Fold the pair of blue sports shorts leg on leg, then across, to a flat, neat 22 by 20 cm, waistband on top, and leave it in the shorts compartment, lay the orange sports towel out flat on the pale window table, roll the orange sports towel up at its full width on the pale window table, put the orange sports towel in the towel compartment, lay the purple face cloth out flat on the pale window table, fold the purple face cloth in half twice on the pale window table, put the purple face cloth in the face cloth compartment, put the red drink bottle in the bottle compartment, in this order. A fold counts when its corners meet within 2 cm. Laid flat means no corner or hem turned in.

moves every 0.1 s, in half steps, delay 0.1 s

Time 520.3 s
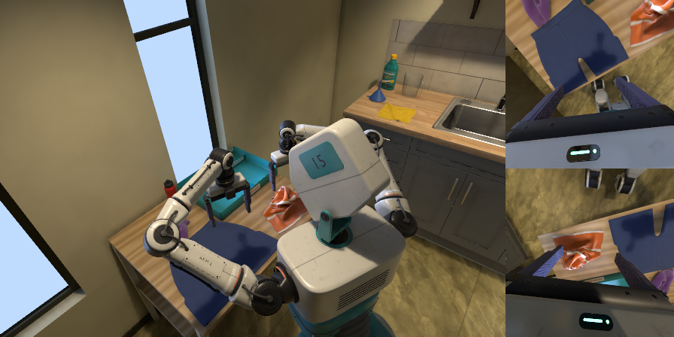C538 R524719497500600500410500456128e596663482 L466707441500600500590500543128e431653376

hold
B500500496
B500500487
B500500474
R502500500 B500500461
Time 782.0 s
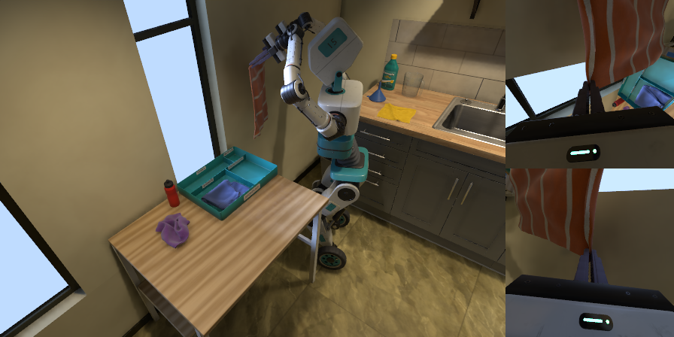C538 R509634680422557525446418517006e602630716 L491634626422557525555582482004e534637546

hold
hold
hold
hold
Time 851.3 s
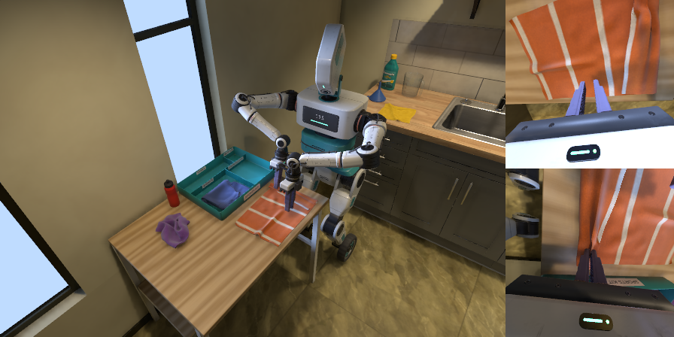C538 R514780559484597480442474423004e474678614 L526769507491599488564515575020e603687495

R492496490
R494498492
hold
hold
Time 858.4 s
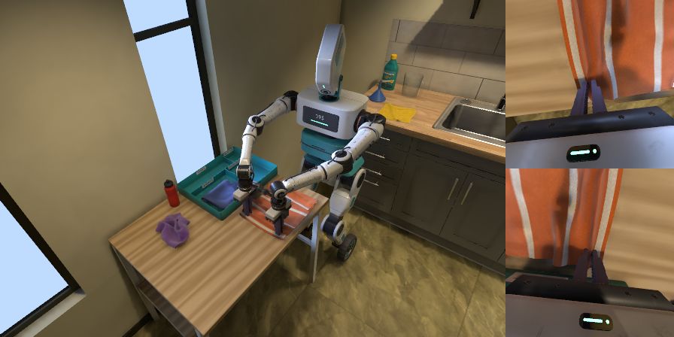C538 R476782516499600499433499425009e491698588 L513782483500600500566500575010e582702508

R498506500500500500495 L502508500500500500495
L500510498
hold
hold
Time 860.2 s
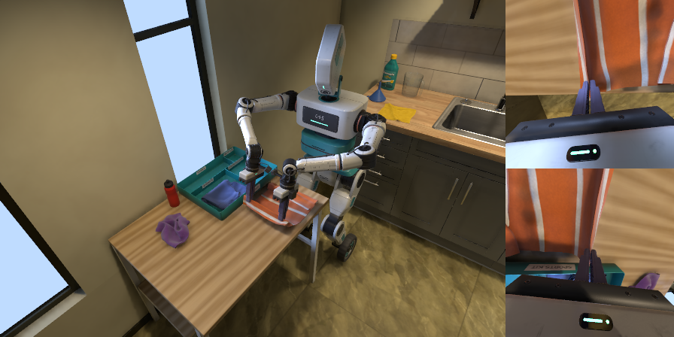C538 R479762521483597481436475428004e478678606 L516762488483597481564526572005e602687495

R516430520484500515500 L518428519483500512500
R516428518484500515500 L516428518483498512500
R515428516484500515500e504450536 L515428516484500515500e531458499
R513428515484500515500 L513428513484500515500
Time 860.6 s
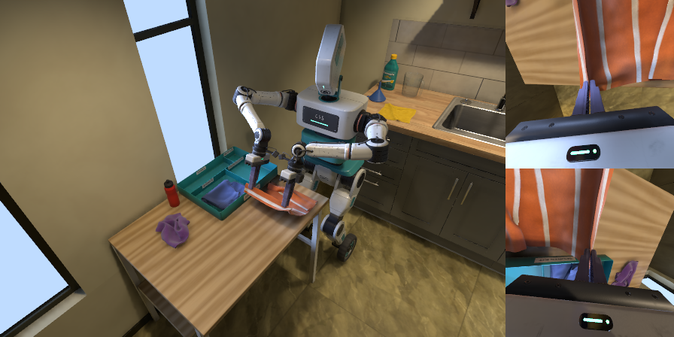C538 R483745525472591468440458432004e477667616 L520745492473591468560542568004e611679493

R508428510484500515500 L510428509482500514500
R503426505484500515500 L503426505482500514500
R500424500484500515500 L500424500485500513500
R500422500484500515500 L500422498485500511500
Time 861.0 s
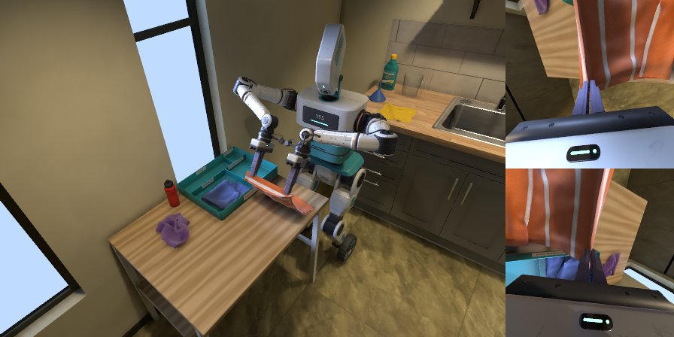C538 R485729527463582457445443438004e478659623 L522729494462582457554557561004e617671494

R498420500487500513500e515466524 L499420498485500513500e514464511
R497418497487500513500 L499418498485498513500e513462513
R497418495485500513500 L499418498485500513500e511468513
R495420495485502513500 L495422495485500513500e512472511
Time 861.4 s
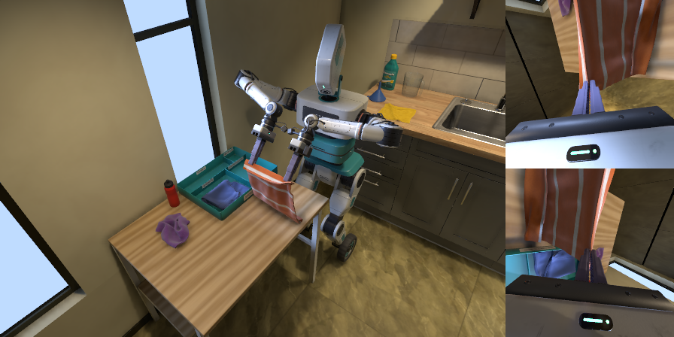C538 R485711527455573448452432445004e481652628 L522711494455573448548569554004e620663496

R495424495487500513500 L496426493485500513500
R495428495486500515500 L495428495485500513500
R492436492485500513500 L494434492487500513500
R489440487485500513500 L489440487487500511500
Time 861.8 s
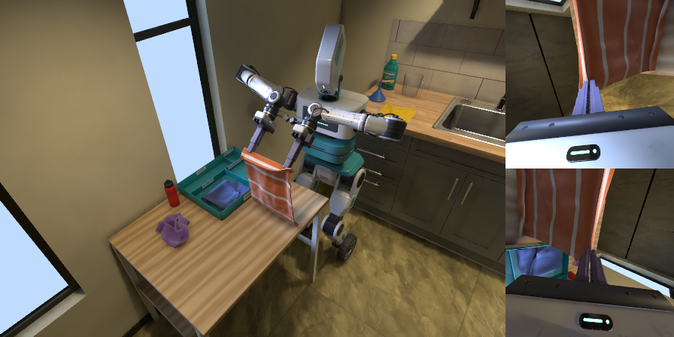C538 R484694526448562441459422453004e483647632 L521694493448562441541579546004e623658498

R481442477487500511500 L479442477487500511500
R469442466487502511500 L467442464485498511500
R457446453487500511500e508496485 L459446454487500511500e488492507
R451452446487500511500e507500479 L453452446487500511500e487496505
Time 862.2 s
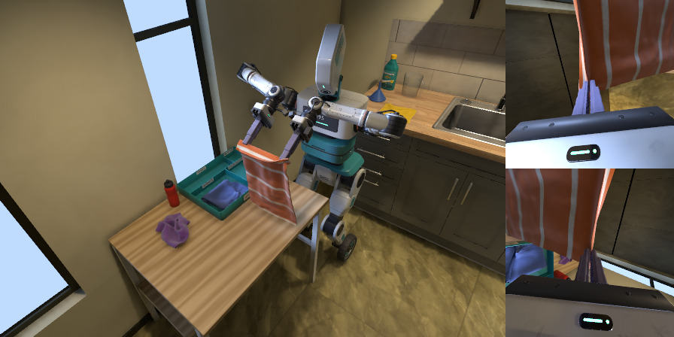C538 R479680521443551436466414462004e485645632 L517681488444551435534586538004e622656500

R450460443487500513500e502506474 L450462441487500513500e479506501
R450476443487500513500e499512471 L450476443487500513500e476512497
R450488443487500511500e495516470 L451488444487500511500e476516497
R451496446488500509500e495520468 L451496446488500509500
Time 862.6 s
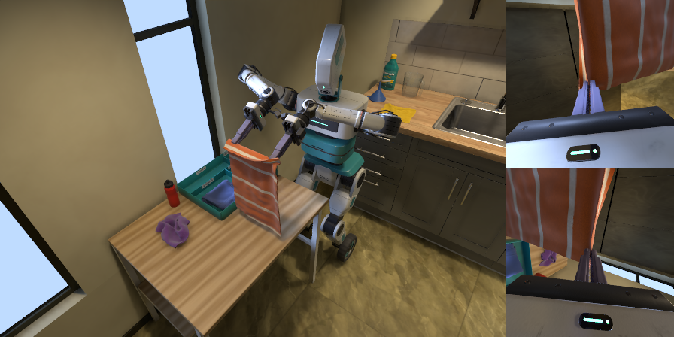C538 R468672509439540432474408470004e486646626 L506672476440540431526592530004e618656500

R451502446490500508500e497522467 L451502446490500508500
R451502444490498508500 L451504446492502508500
R451502444490498508500 L451504444492502508500
R450504443492500508500 L450504443490500508500
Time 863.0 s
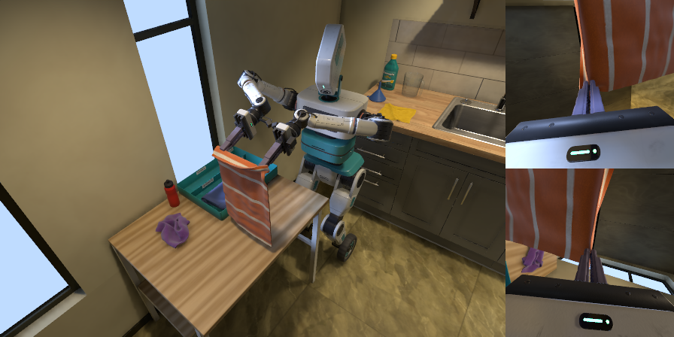C538 R458671496437531429479405476004e485651618 L495672464438532429521595524004e611660500

R448506441492500508500 L446506440490500508500
R446508440490500508500 L446508440490500508500e455524510
R457508453492500506500 L459506454492500508500
R480504479495500505500 L480504479
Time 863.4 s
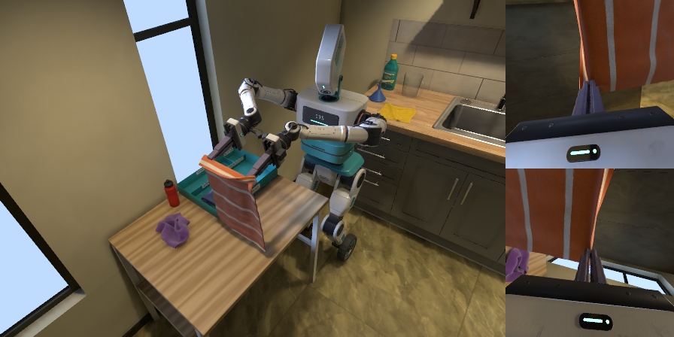C538 R446672483436524427484403482004e486658608 L484673450436524427516597517004e601666501

hold
hold
hold
hold
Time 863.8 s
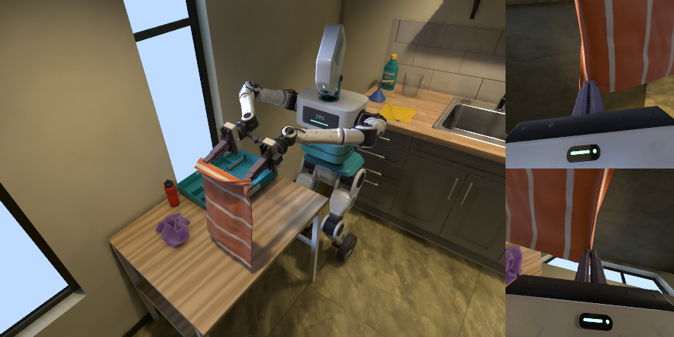C538 R444673481435521427487402484004e487660605 L481673448436521426514598516004e599667502

hold
hold
hold
hold
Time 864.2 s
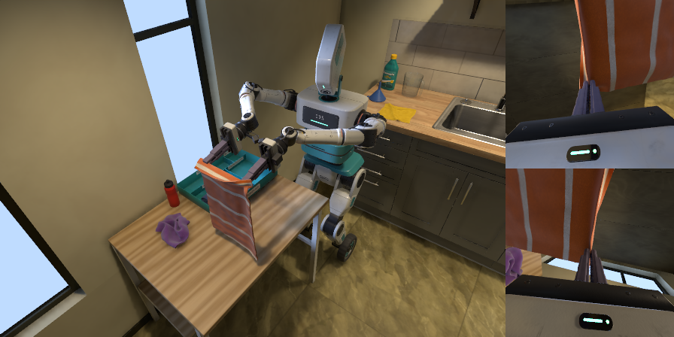C538 R444673481435521427486402484004e487660605 L481673448436521426514598516004e599667502

hold
hold
hold
hold
